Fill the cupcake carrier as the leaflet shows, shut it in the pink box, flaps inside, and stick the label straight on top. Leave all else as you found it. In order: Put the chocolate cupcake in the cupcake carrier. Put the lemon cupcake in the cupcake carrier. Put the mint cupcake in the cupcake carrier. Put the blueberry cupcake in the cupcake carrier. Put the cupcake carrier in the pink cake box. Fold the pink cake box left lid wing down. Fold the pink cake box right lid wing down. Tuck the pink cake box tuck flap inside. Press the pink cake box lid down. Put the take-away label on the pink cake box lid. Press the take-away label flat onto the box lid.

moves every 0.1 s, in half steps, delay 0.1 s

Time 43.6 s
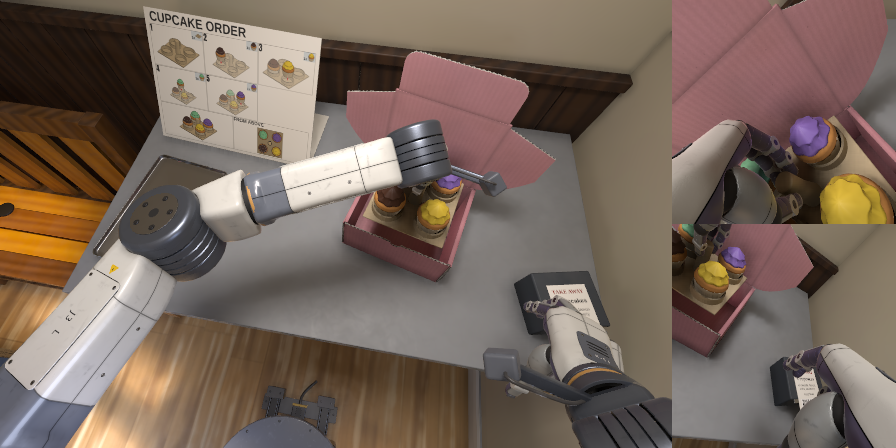C563 R565616264500600500549500587096t515488623i523606624m506606625r490540566l479539560e593605180 L541629339500600500458500409012t515468624i524439625m505443624r490457556l478458551e450593295

L501514498
L498532499
L498556501
L499570502
L500580500
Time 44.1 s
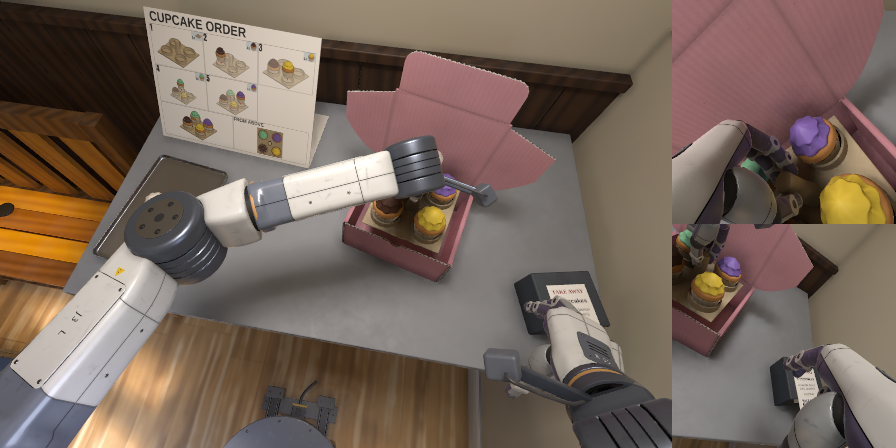C563 R565616264500600500549500587096t515488623i523606624m506606625r490540566l479539560e593605180 L541640339500600500457500409012t515468624i524439625m505442625r490457556l478458551e449599295

L501576498e499536496
L501568498e499528496
L500556500e504526495
L498540499e501520496
L499528498e501512498
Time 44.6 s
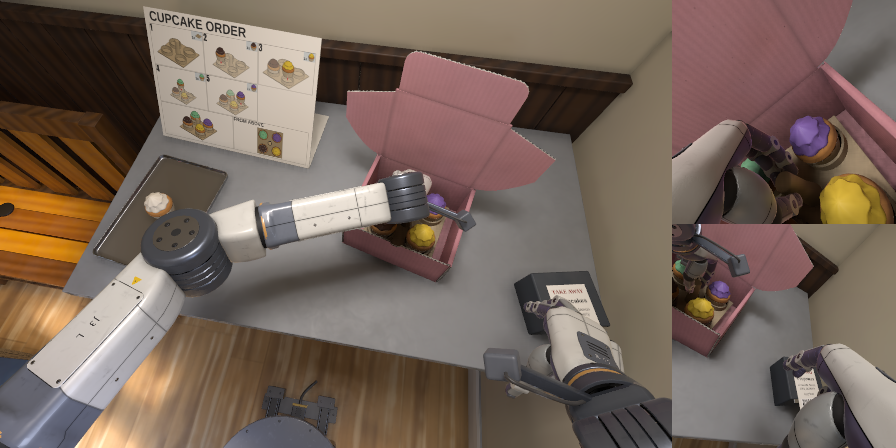C563 R565616264500600500549500587096t515488623i523606624m506606625r490540566l479539560e593605180 L541656339500600500458500409012t515468624i524439625m505442625r490457556l478458551e449606294

L500518500
L500516500i497517493m500508496
hold
hold
Rt500505501i500493501m500494500 Lt502480493i497513496m500506498
Rt500512501i500485501m500488500 L500496500t500493498i499504499m500502499
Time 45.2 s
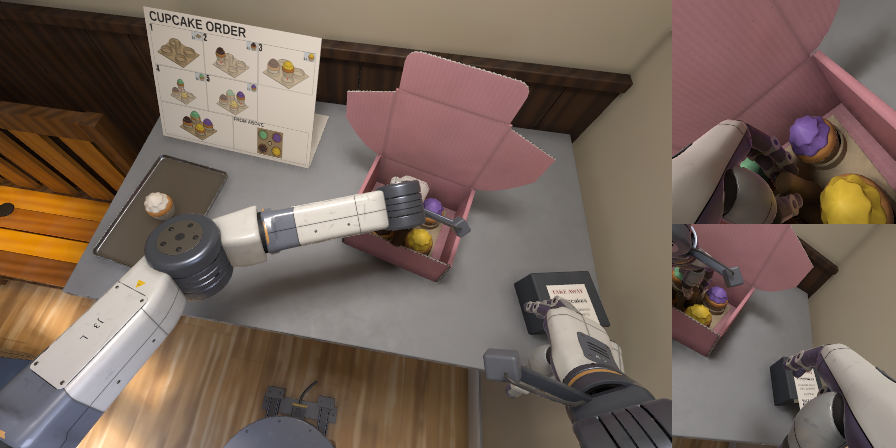C563 R565616264500600500549500587096t515488623i523605624m506606625r490540566l479539560e593605180 L541660339500600500458500409012t515468624i524439625m506442625r490457556l478458551e450608293

Rt500513501i500486501m500488500 L500480500t500501500i500499500m500499500
Rt500513500i501489500m500488500 L500458500t500503500i500497500m500497500
Rt500512500i501489500m500488500 L495426503501498498500t500505500i500496500m500495500
R501498502t500513500i500490500m500488500 L484410506499498498500t500510500i500490500m500487500r500500503l501502502
R509500517505502506500t500513500i500489500m500488500 L454418522497496491500t500508500i500493500m500489500r500501504l500501503
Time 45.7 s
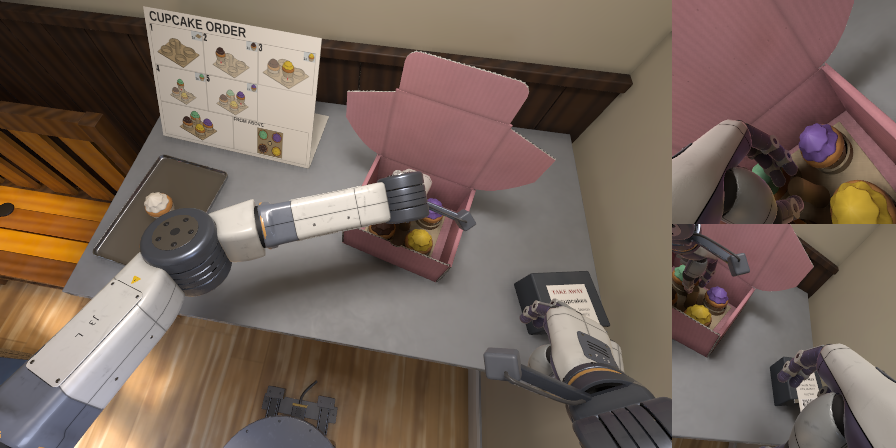C563 R565616264500600500549500587062t515508624i524583626m506586625r490540566l479539560e593605180 L540649339501600501458501409021t515473624i524434626m506438625r490457556l478458551e448602295

R522500538509504511500t500511500i500493500m500488500 L425442540494492484500t500504500m501493500r500502507l501502506e410486533
R535500563515508519500t500508500i500494500m500495500 L405462553492490477500r500501504l500501503e391498534
R548498583520512525500t500502500i500496500m500495500 L399470557491490474500r500500503l501502503e384506525
R556498592523512528500t500498500i500498500m500499500 L398472559492490472500r500500502l500501503e387514516
R559500595525512528500t500507499i499494499m500494499r500501499l500500499 L404470561492488470500r500500502e395508508
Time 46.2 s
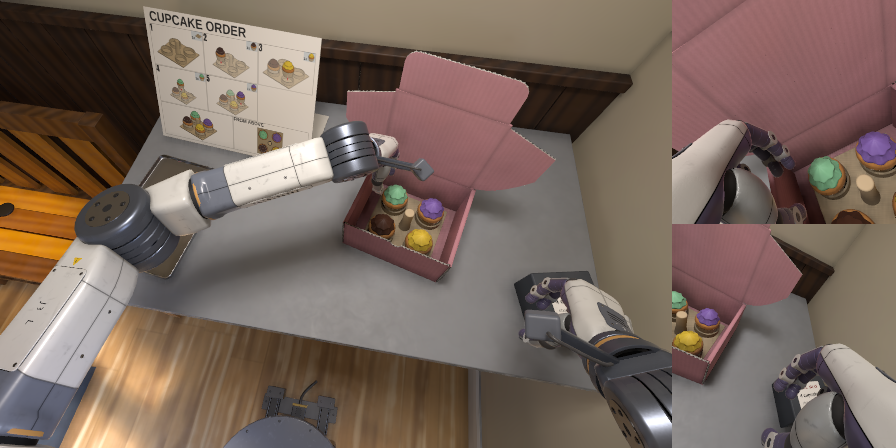C563 R573615279485598512555498583037t515521624i524573626m506573625r490540566l479539560e591609184 L520635350519598496465503406035t515479624i524428626m506428625r490459563l479461557e421602302

R560500598525514528500t500501500i500499500m500499500r500501500 L410468563491486468500r500500502
R558500597525514528500t501509499i500496499m500495499r500500499 L416466564491486466500
R558500599527514529500t500498500i500502500m500502500r500500501l501500500 L426466563492486464500r500501501
R558502599527514529500i500502500 L440468561490486464500
R558502599527514529500 L460466557490486464500
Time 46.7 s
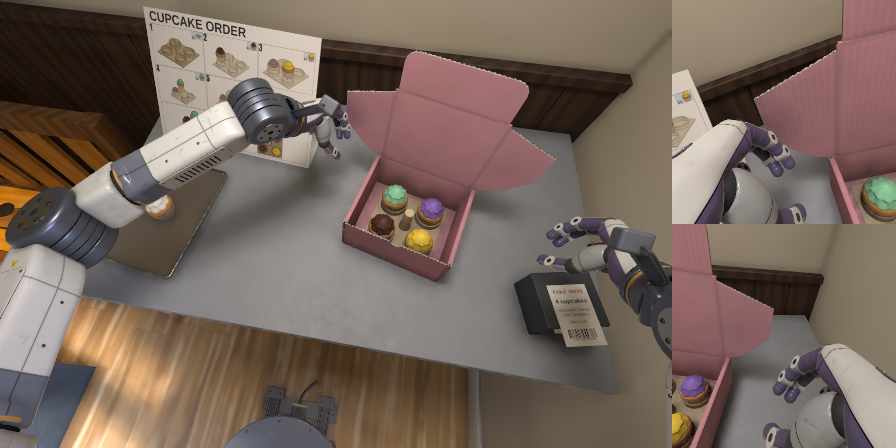C563 R587615305463586535565497576030t515525624i523570625m506570625r490540566l479539559e586613197 L499626366548588494478505403035t515479624i524428626m506428625r490460566l478461559e401605301

R558500597525514528500 L475466555491486466500
R555500594525514527500 L488468553491486466500
R551500587524514524500 L500468548491486466500
R538500568518512518500 L509472540493488469500
R526500545511508512500 L512478531495490475500
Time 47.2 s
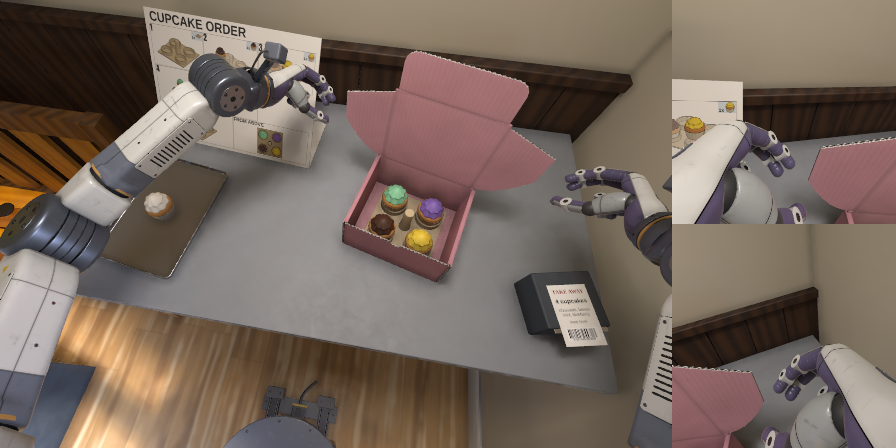C563 R600615330449566555573500568035t515522624i524572625m506572625r490540566l479539559e576609215 L496617380573568494491501400035t515478624i524428626m506428625r490460566l478461559e402607301

R511500524506504506500 L510488516498494487500
R504498507503502503500
hold
L500500500500500500500
hold
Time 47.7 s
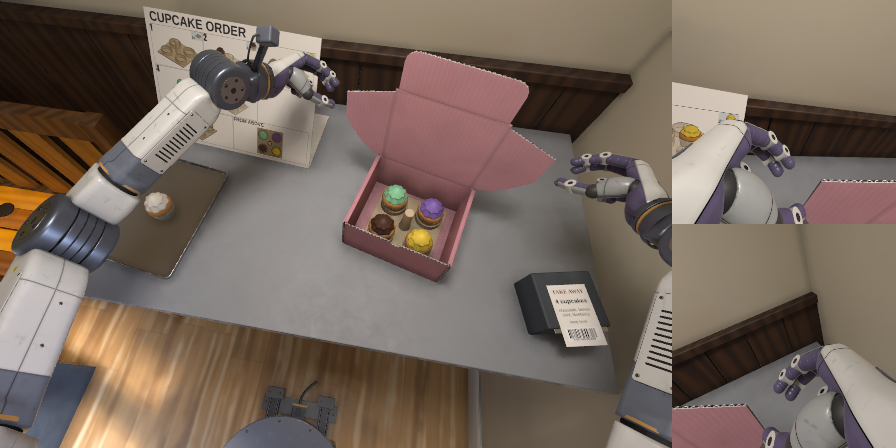C563 R602614334447561559575500567035t515522624i524572625m506572625r490540566l479539559e574607218 L497614383579562496495500400035t515478624i524428626m506428625r490460566l478461559e404607301

hold
R485500514t500504500i500496500m500496500 L520500496t500495500i500506500m500504500
R469500526 L540500491
R455500532t500504500i500496500m500496500 L552500487t500495500i500506500m500504500e532490505
R451500529t500503500i500496500m500496500 L551500484t500495500i500506500m500504500
